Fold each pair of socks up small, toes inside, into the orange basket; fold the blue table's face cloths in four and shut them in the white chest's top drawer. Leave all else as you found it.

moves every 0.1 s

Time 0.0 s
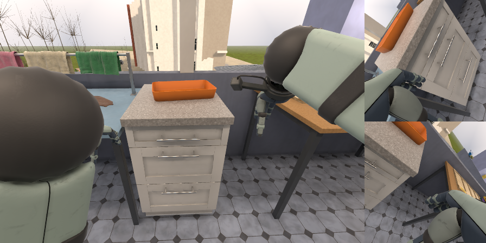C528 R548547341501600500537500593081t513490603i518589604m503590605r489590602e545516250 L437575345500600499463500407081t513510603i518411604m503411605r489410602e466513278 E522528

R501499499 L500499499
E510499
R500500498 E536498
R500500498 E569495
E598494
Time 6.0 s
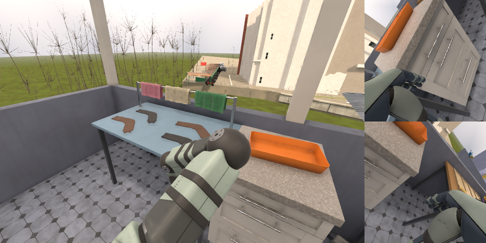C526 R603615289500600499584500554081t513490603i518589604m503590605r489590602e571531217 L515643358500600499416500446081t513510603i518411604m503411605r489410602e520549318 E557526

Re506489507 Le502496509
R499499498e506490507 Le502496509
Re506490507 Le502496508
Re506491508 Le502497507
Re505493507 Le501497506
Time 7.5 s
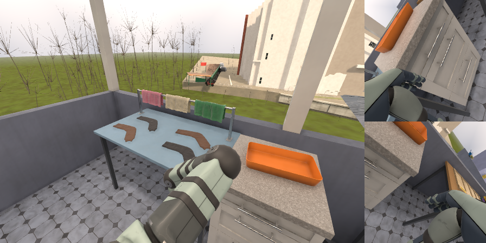C526 R603635289500600499584500554081t513490603i518589604m503590605r489590602e576541224 L515663357500600499416500446081t513510603i518411604m503411605r489410602e521564326 E557526

hold
hold
hold
hold
E498500
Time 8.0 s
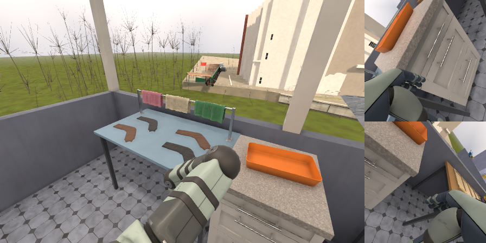C526 R603636289500600499584500554081t513490603i518589604m503590605r489590602e576541225 L515664357500600499416500446081t513510603i518411604m503411605r489410602e521565327 E557526

E485501
E460502
E429504
E398506
E371508
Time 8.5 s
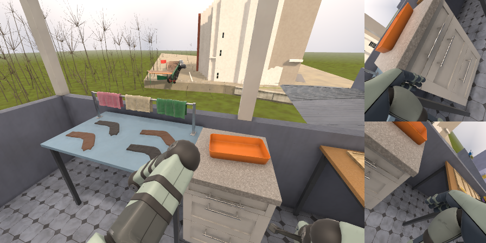C527 R579635319501600500563500577081t513490603i518589604m503590605r489590602e573541250 L474663357500600499437500423081t513510603i518411604m503411605r489410602e489564330 E539527

E351510
R500499498 E339511
E338511
E344510
E359509
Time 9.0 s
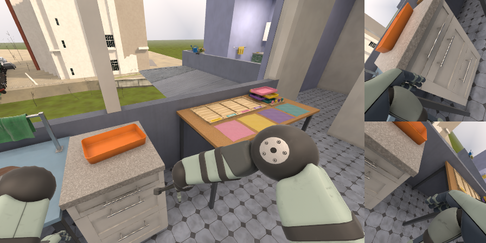C530 R483634351501600500484500599081t513490603i518589604m503590605r489590602e531540301 L385662298500600500516500401081t513510603i518411604m503411605r489410602e416563291 E491530

E382507
E411506
E445504
hold
hold
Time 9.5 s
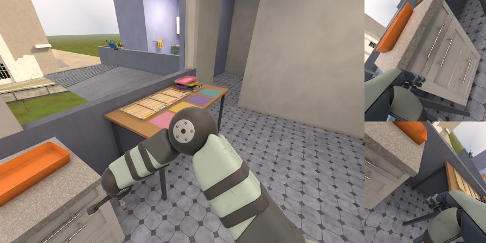C532 R438634338501600500448500585081t513490603i518589604m503590605r489590602e502539309 L367662252501600500552500414081t513510603i518411604m503411605r489410602e398562257 E469532

hold
hold
hold
hold
R509499500500498501500t500501500i500499500m500499500r500499500 L504496502500504500500t500499500i500501500m500501500r500501500
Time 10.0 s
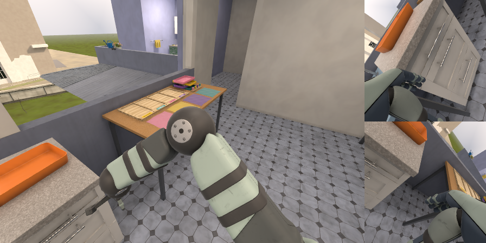C532 R437634337501600500447500585081t513490603i518589604m503590605r489590602e501539309 L367662251501600500552500414081t513510603i518411604m503411605r489410602e398562256 E469532

R517500501500496501500t500504501i500496501m500496500r500496500 L506493504500508500500t500496501i500504501m500504500r500505500e498492495
R523500503500494500500t500507501i500493501m500492500r500492500 L508491506500510500500t500493501i500507501m500508500r500508500e497487492
R524500503500493500500t500510501i500491501m500490500r500490500 L508490506500511500500t500491501i500509501m500510500r500510500e498488493
R526500503500493500500t500511500i500490500m500489500r500490500 L509490507500512500500t500489500i500510500m500511500r500510500e499488493
R528500503500493500500t500503500i500499500m500499500r500495500 L509490508500513500500t500496500i500501500m500501500r500505500e499486492
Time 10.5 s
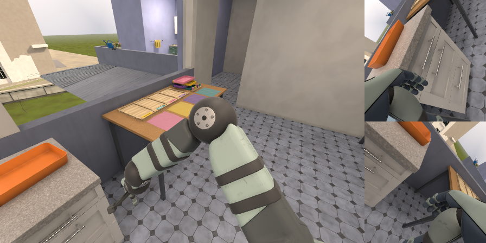C532 R449634339500600501438500578062t513502605i518577606m503577605r490577602e512536313 L371657255501600500534499406063t513498605i518423606m503423605r490423602e397556253 E469532

R530500503500492500500t500516500i500492500m500496500r500495500 L510489509500514500500t500484500i500508500m500504500r500505500e501487494
R531501503500492500500t500502500i500498500r500498500 L510488509500514500500t500499500i500502500r500502500e502487495
R532501503499491500500t500502500i500497500m500495500r500497500 L510487509500515500500t500498500i500503500m500505500r500503500e502486494
R533501504499491500500t500506500i500497500 L510487509500516500500t500494500i500503500e503488496
R534500504500491500500t501520498i500490500m500495500 L511488509500516500500t501480498i500510500m500505500
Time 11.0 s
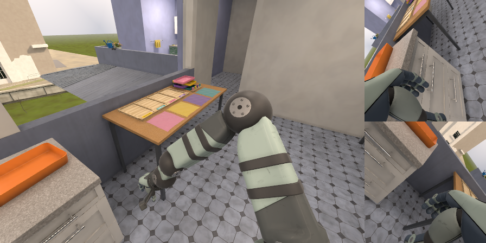C532 R465635341500600500426500567049t513511605i518572606m503573605r490574602e530535319 L375651260501600500506500400049t513489605i518428606m503427605r490427602e397549249 E469532

R534501503500491500500t500499500i500501500m500499500 L511487510500516500500t500501500i500499500m500501500
R534500504500491500500t500491500i500503500 L511487510501516500500t500508500i500497500e506491500
R534501504500491500500 L511487510501516500500e504488495
R534500503500490500500 L510488509500516500500e505490498
R533500503500490500500 L510488509500516500500e507492502
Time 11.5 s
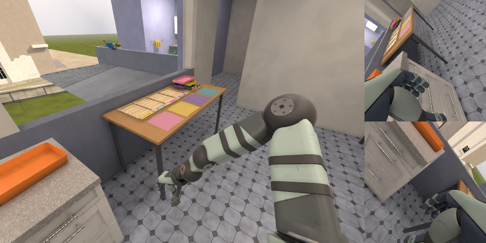C532 R483635343500600500415500553054t513506605i518573606m503573605r490573602e552537320 L380645265501600500476500403053t513493605i518427606m503428605r490427602e400544249 E469532

R532501503500491500500 L510488509500515500500e505492499
R531501503500492500500 L510488509500515500500t500501500e504490495
R529501503500492500500 L509489508500514500500e504492498
R528500503500492500500 L508490507500513500500
R526500503500493500500 L508491507500513500500
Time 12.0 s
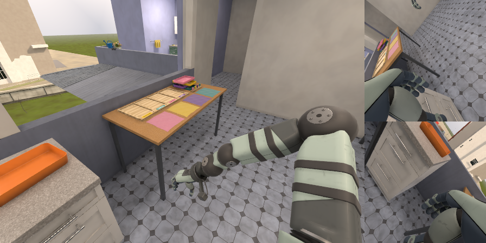C532 R498636345499600500408499540054t513506605i518573606m503573605r490573602e571542316 L385639270500600500451500413054t513494605i518427606m503428605r490427602e403539248 E469532

R524501502500493499500 L507491507500512500500
R521501501500494499500 L506492506501510500500
R518500501500495500500 L505493504501508500500e502497498
R510499500 L503496501500505500500e501497497
hold
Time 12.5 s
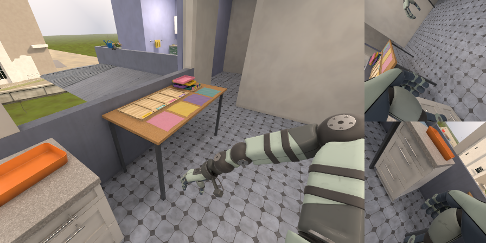C532 R507636346499600500405499532054t513506605i518573606m503573605r490573602e579544312 L387636273500600500439500421054t513494605i518427606m503428605r490427602e405538248 E469532

R500499499
L500500499
hold
hold
R501498498
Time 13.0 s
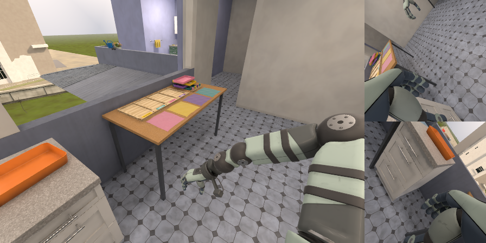C532 R507636346500600500405500532054t513506605i518573606m503573605r490573602e579544312 L387636273500600500439500421054t513494605i518427606m503428605r490427602e405537248 E469532

L501499498
hold
L500499499
hold
hold
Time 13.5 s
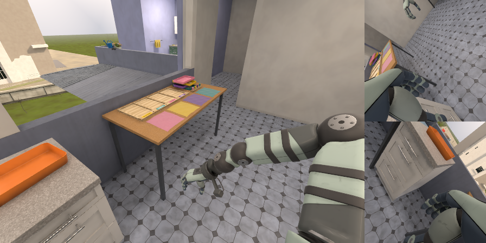C532 R507636345500600500405500532054t513506605i518573606m503573605r490573602e579544311 L388636273500600500439500421054t513494605i518427606m503428605r490427602e405537248 E469532

B500502501
B501507503
B503515506
B504523510
B505531514
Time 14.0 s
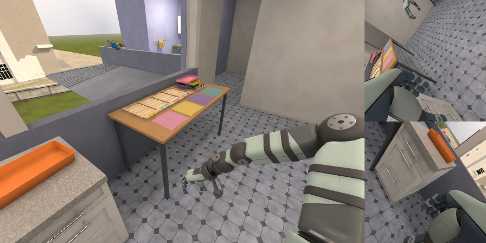C532 R506636345499600500405499532054t513506605i518573606m503573605r490573602e579544311 L387635272500600500439500421054t513494605i518427606m503428605r490427602e405537249 E468532

R497498497 B506538517
B507545520
B508551523
B508557525
B509561527
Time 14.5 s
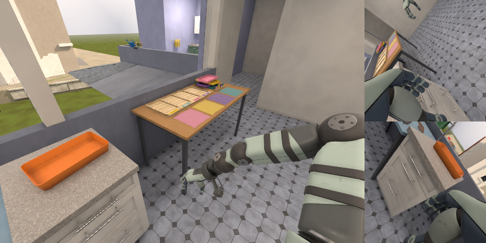C532 R507636345499600500405500532054t513506605i518573606m503573605r490573602e582544311 L387636272500600500439500421054t513494605i518427606m503428605r490427602e408537250 E469532

B510564529
B510567530
B510570531
B510571531
B510571532
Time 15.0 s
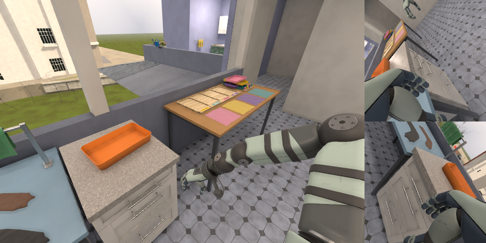C532 R507636345500600500405500532054t513506605i518573606m503573605r490573602e584544311 L388636272500600500439500421054t513494605i518427606m503428605r490427602e409537250 E469532

B510570531
B510569531
B510566529
B509563528
B509558526
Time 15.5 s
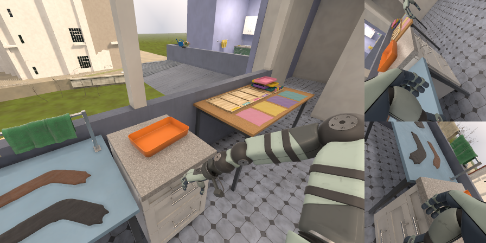C532 R507636345500600500405500532054t513506605i518573606m503573605r490573602e584544312 L388636273500600500439500421054t513494605i518427606m503428605r490427602e409537250 E469532

B508553524
B507547521
B506542518
B506535516
B505527512
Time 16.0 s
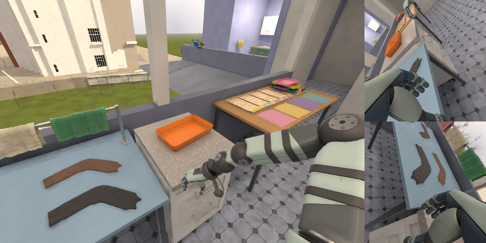C532 R508636345500600500405500532054t513506605i518573606m503573605r490573602e582544312 L388636273501600500439500421054t513494605i518427606m503428605r490427602e408537250 E469532

B503520509
B502512505
hold
B501504500
B503509500
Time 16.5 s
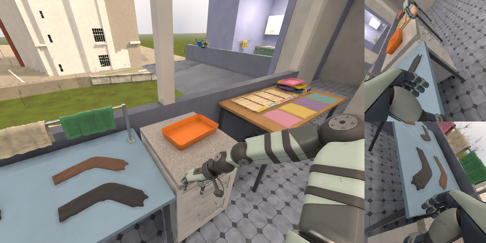C532 R507636345499600500405499532054t513506605i518573606m503573605r490573602e579544311 L387635272500600500439500421054t513494605i518427606m503428605r490427602e405537248 E469532

B506517500
B509523500
B511530500
B512535500
B514540500
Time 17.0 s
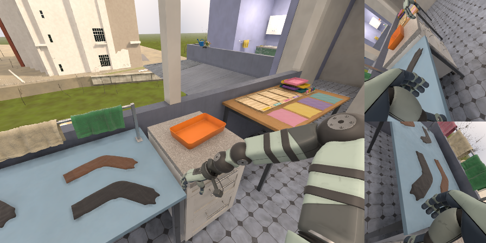C532 R507636345500600500405500532054t513506605i518573606m503573605r490573602e581544312 L387636272500600500439500421054t513494605i518427606m503428605r490427602e407538248 E469532

B516545500
B518550500
B519554500
B521558500
B522562500
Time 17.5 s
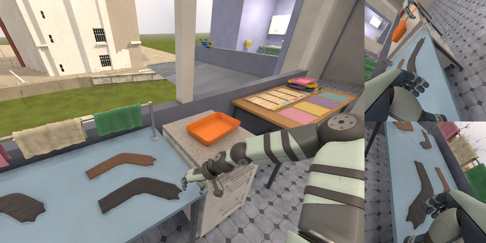C532 R507636345500600500405500532054t513506605i518573606m503573605r490573602e582544312 L387636273500600500439500421054t513494605i518427606m503428605r490427602e408537249 E469532

B523564500
B524567500
B524568500
B524569500
B525570500
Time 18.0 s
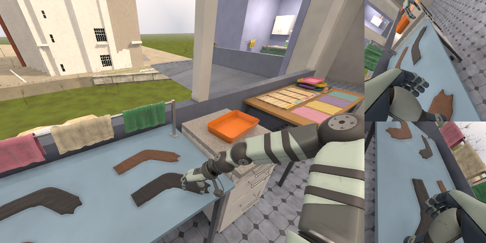C532 R507636345499600500405500532054t513506605i518573606m503573605r490573602e583544312 L388636273500600500439500421054t513494605i518427606m503428605r490427602e409537249 E469532

B525570500
B525569500
B524568501
B523566500
B522563500
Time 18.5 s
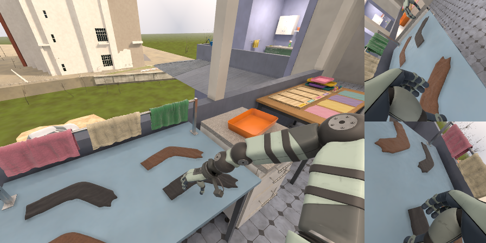C532 R507636345500600500405500532054t513506605i518573606m503573605r490573602e583544312 L388636273500600500439500421054t513494605i518427606m503428605r490427602e409537249 E469532

B521559500
B520557500
B519553500
B517548500
B515543500
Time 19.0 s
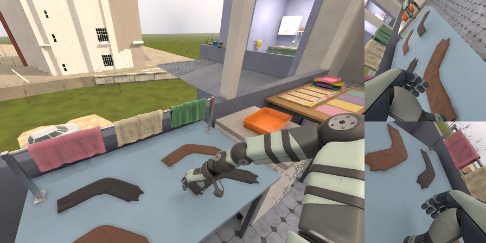C532 R507636345500600500405500532054t513506605i518573606m503573605r490573602e583544312 L388636273500600500439500421054t513494605i518427606m503428605r490427602e409537249 E469532

B514538500
B512533500
B509526500
B507520500
B505514500
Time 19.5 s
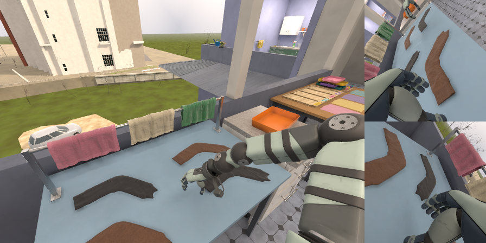C532 R507636345500600500405500532054t513506605i518573606m503573605r490573602e581544312 L388636273500600500439500421054t513494605i518427606m503428605r490427602e407537249 E469532

B503508500
hold
hold
hold
hold
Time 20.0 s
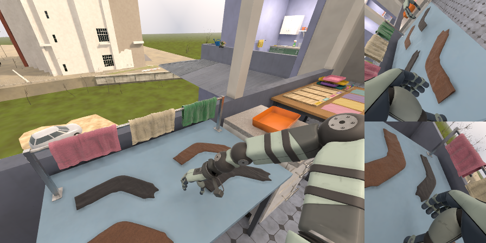C532 R507636345499600500405500532054t513506605i518573606m503573605r490573602e579544311 L387636272500600500439500421054t513494605i518427606m503428605r490427602e405537248 E469532

hold
hold
E507505
E529523
E561550
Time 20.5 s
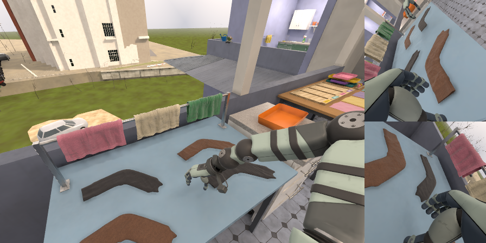C535 R514635345500600500407500538054t513506605i518573606m503573605r490573602e584543307 L390635280500600500434500424054t513494605i518427606m503428605r490427602e407536254 E472534

E589573
E603584
E595578
E567555
hold
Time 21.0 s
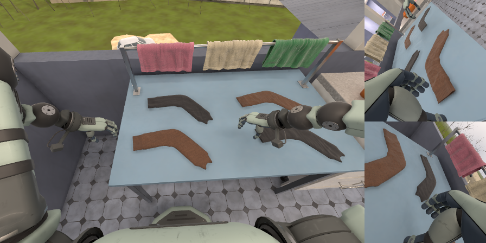C556 R563628330500600500434500575054t513506605i518573606m503573605r490573602e609536264 L424628326500600500408500461054t513494605i518427606m503428605r490427602e427529296 E498556

hold
hold
hold
hold
hold
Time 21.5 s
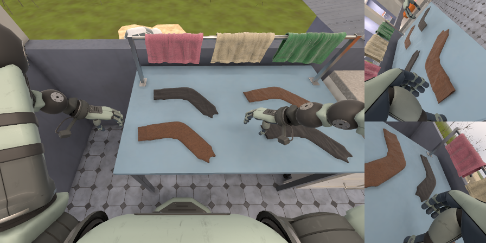C558 R566628328500600500436500577054t513506605i518573606m503573605r490573602e610536261 L426627328500600500407500464054t513494605i518427606m503428605r490427602e429529298 E500557

hold
B503501494
B511502479
B521504461
B529505447
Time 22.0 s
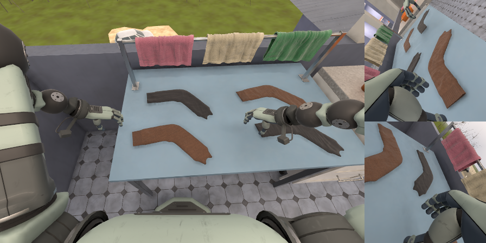C557 R566627329500600500436499577054t513506605i518573606m503573605r490573602e610536264 L426627330500600500407500464054t513494605i518427606m503428605r490427602e428529297 E500557

B533506439
B534506437
B531505443
B525504454
B515503470
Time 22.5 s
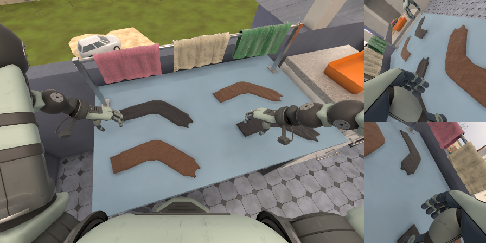C558 R566628327499600500436500577054t513506605i518573606m503573605r490573602e610536260 L426628328500600500407500464054t513494605i518427606m503428605r490427602e428529295 E500557

hold
hold
hold
hold
hold
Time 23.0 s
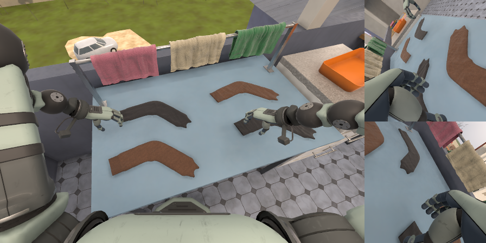C557 R566627328500600500436499577054t513506605i518573606m503573605r490573602e610536262 L426627329500600500407500464054t513494605i518427606m503428605r490427602e429529299 E500557

hold
hold
hold
R498499498 L499499499
R490499503500499500500 L498501504
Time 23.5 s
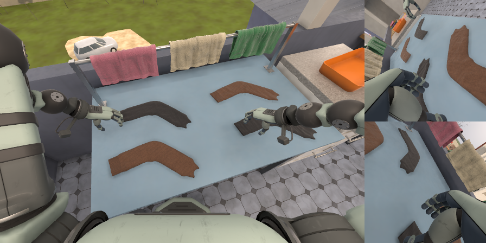C558 R566628328500600500436500577054t513506605i518573606m503573605r490573602e610536262 L426627329500600500407500464054t513494605i518427606m503428605r490427602e429529299 E500557

R481500508500498500500 L497504510
R474501512500498500500 L496505515
R470502513500497500500 L495506517
R468502513500497500500 L494507517501500500500
R467503513501497500500 L495507517
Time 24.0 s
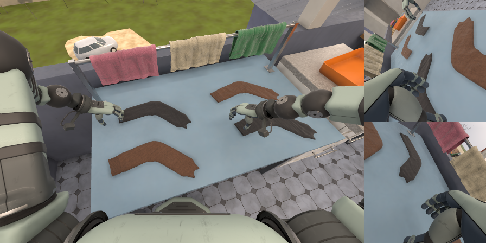C558 R551629335500600500432500574054t513506605i518573606m503573605r490573602e602534274 L424631337500600500407500464054t513494605i518427606m503428605r490427602e425534300 E500557

R465505513501497500500 L495508518
R464507514500496500500 L495509519
R463508515500496500500 L494510520501500500500
R462509516500496500500 L495511520
R462510515500496500500 L495512519
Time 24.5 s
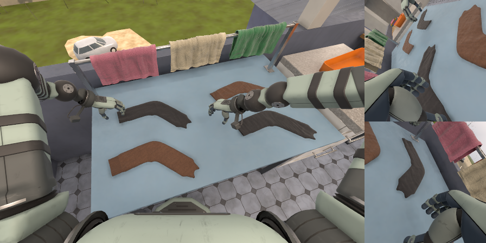C558 R532633344500600500427501568054t513506605i518573606m503573605r490573602e588535290 L421636348500600501407500464054t513494605i518427606m503428605r490427602e420542303 E500557

R462511515501496501500 L495513519501499501500
R463512514501496501500 L496513518
R464513514500496500500 L497513518501500500500
R465513514500496500500e471518520 L496514517501500500500
R465514513501496500500e473521518 L496516517
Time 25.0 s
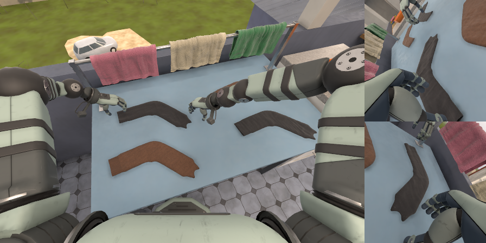C558 R512640352500600500422500563054t513506605i518573606m503573605r490573602e572542303 L419644359499600502407500464054t513494605i518427606m503428605r490427602e415555305 E500557

R468516512501496500500 L498516516501500500500
R470518512500496500500 L498516514
R472519511500496501500 L498515512501500500500
R474521510501497501500 L498515512502500501500
R476521509501497500500 L500515511
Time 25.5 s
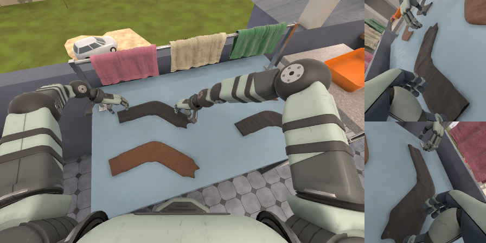C558 R496651358500600500418500557054t513506605i518573606m503573605r490573602e558554310 L417653367499600503407500464054t513494605i518427606m503428605r490427602e410571305 E500557

R478520507500497500500 L500514509
R481518506500497500500 L499512507
R485516505 L499510505
R492509503501499500500 L500505502
hold
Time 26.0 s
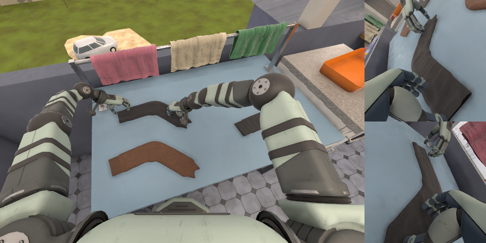C558 R488659362500600500416500554054t513506605i518573606m503573605r490573602e548564311 L416659371499600503407500464054t513494605i518427606m503428605r490427602e409587302 E500557

L503498497
hold
hold
hold
hold
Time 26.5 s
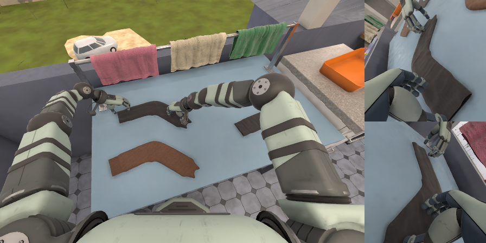C558 R488659362500600500416500554054t513506605i518573606m503573605r490573602e548564312 L417659371499600504407500464054t513494605i518427606m503428605r490427602e409587302 E500557

L502498497
R502499499 L503497496
hold
hold
hold
